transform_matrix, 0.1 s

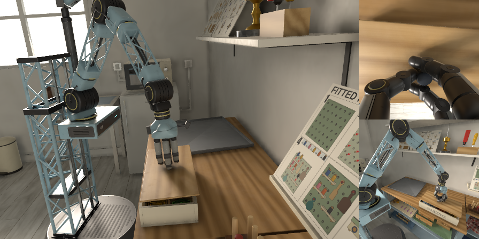R 587 -383 134, 7 -6 -100, 19 -98 7, 20, tips 0 -15 173, 30 -11 171, 0 29 179, -30 -11 170. Camera 789 -1322 604, -15 94 -30, 99 14 -6
matrix: 0.979 0.192 0.066 0.587 0.196 -0.979 -0.059 -0.383 0.053 0.071 -0.996 0.134; gripper: 0.020; thumb: 0.000 -0.015 0.173; index: 0.030 -0.011 0.171; middle: 0.000 0.029 0.179; ring: -0.030 -0.011 0.170

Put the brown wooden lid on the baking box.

matrix: 0.979 0.193 0.066 0.584 0.197 -0.979 -0.058 -0.384 0.053 0.069 -0.996 0.136; gripper: 0.005; thumb: 0.000 0.003 0.165; middle: 0.000 -0.002 0.167
